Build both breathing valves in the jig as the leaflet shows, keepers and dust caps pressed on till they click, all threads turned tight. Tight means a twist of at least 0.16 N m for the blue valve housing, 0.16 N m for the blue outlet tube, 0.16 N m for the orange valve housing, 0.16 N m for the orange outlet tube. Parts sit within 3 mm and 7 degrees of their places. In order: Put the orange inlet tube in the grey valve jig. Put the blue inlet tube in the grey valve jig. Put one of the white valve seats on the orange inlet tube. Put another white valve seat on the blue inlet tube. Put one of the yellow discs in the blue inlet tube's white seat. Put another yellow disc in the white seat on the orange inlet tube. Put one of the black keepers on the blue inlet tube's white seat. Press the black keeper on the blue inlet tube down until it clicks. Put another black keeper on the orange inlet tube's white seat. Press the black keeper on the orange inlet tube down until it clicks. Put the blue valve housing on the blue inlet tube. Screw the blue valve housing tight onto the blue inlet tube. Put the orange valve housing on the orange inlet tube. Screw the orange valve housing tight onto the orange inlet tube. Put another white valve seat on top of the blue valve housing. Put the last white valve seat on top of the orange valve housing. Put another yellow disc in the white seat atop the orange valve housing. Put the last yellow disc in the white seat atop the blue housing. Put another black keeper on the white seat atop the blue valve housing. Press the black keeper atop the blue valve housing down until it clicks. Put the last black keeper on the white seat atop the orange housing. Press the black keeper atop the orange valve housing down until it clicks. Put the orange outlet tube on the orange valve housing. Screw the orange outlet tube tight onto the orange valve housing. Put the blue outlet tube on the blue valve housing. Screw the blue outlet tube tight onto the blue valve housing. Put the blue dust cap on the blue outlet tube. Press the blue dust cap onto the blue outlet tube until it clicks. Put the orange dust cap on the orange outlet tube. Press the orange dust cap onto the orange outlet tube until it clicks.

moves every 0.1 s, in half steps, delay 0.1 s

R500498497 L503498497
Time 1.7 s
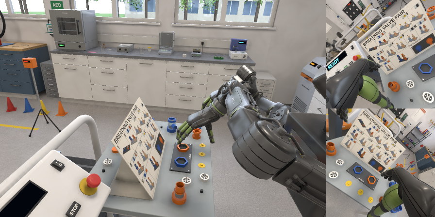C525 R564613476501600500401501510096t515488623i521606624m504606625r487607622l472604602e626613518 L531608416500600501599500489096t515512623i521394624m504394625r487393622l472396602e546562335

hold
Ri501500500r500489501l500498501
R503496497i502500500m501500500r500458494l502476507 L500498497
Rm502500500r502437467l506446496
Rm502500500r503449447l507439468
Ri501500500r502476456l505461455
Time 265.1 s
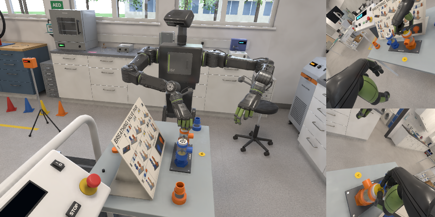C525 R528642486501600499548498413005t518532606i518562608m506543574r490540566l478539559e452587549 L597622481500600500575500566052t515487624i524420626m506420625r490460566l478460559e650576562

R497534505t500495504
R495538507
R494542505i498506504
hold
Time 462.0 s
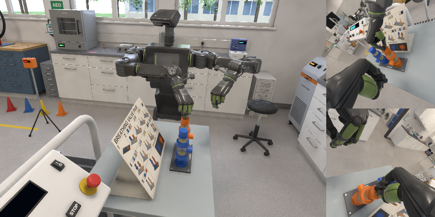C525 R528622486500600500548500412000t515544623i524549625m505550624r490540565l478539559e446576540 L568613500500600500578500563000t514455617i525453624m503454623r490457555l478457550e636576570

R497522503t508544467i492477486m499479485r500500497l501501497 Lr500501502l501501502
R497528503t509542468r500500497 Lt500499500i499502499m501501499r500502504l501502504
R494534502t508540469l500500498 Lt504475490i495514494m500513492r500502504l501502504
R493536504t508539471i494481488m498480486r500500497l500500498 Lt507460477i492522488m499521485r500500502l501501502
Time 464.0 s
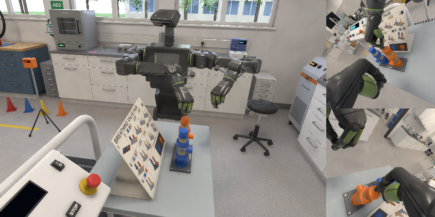C525 R528619486500600500548500412000t515550621i523547624m506548623r490543555l478542550e446574540 L568613500500600500578500563000t515455618i521452624m507453623r490457557l478458551e636576570

Rt499504496i500499500m497498500r500501498 Lt498498498i501502500m497502500r500499498
Rt497498499i500502501m496501501r500501498l500501498 Lt497507501i500496502m497498502r500499498l500499498
R498496504t498495500i501504501m499503502r500501499l501500500 Lt497512503i501494502m500495503
R491480515t499489501i502509502m500509503r500499501l501498502 Lt497515503i502489503m500490504r500501501l500501501
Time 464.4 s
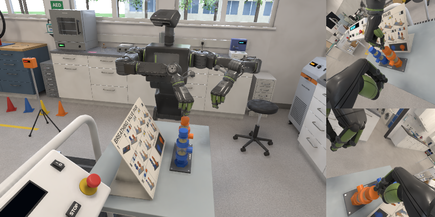C525 R528619486500600500548500412000t515547621i526548625m504549624r490544553l477544548e446574540 L568613500500600500578500563000t514460619i526451625m504452625r490456554l478457549e636576570

R483462532t498477503i502522504m499521504r500497507l502497504 Lt499521504i503480504m501478503r500502504l501503505
R473452553t499469502i502531503m500524502r500497510l502496509e464480506 Lt500522503i500471502m501472501r500503508l501503506
R466450569t500475501i501527501m501524500l501498506e454480510 Lt501517502i498478499m501477499l501502509
R464450573i499517499m502514499l500499504e455476511 Lt501509501i497486498m501487498l501501506
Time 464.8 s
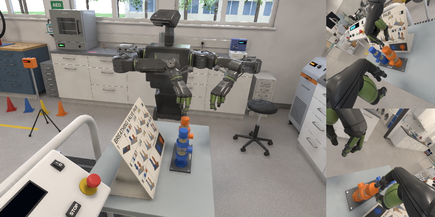C525 R524612494500600500548500412032t513522623i527568629m504570628r490541561l479539555e438570541 L568613500500600500578500563039t513482623i527428629m505427628r490459560l478460554e636576570

R466452569t501495500i498508497m501507498r500500502l500500502e460474512 Li498492498m501496499r500500502
R473464556i498503498m501501499r500500502 Li499498498m501499499r500500502
R480474539t501500501r500500502l500500502 Lt501500501r500500502
R489486522i499500499l500500502 Lt501499501r500500502
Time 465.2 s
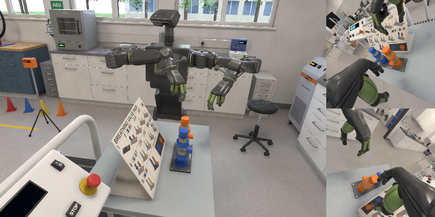C525 R518603507500600500548500412052t514513623i525580627m505580626r490541565l479539558e431565543 L568613500500600500578500563053t513487623i525419627m506420626r490459564l479461559e636576570

R495494507500500500500 Lr500500502
Rt500501500m500500499 Li499501499m500501499
Rt501501500i499499499m501499499 Lt501499500
Lm500501500
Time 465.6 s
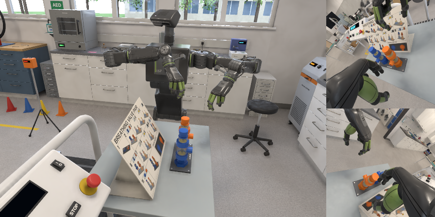C525 R517602509500600500548500412050t515514624i524579625m506580625r490541566l479539559e430565543 L568613500500600500578500563050t515486624i524421625m506421625r490459566l479461559e636576570

hold
hold
L495496504
hold
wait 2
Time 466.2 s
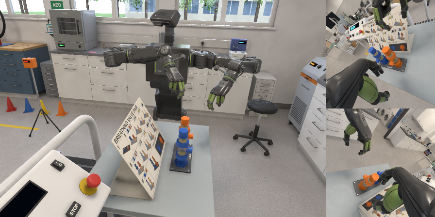C525 R517602509500600500548500412050t515514624i523579625m506579625r490541566l479539559e430565543 L568612500500600500578500563050t515486624i524421625m506421625r490459566l479461559e636576570

hold
hold
R498498504
hold
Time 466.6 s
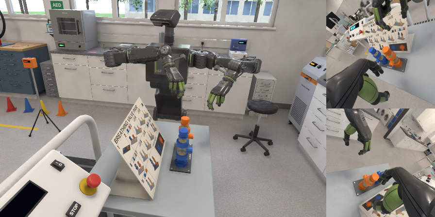C525 R517602509500600500548500412050t515514624i523579625m506579625r490541566l479539559e430565543 L568612500500600500578500563050t515486624i524421625m506421625r490459566l479461559e636576570

hold
hold
hold
hold
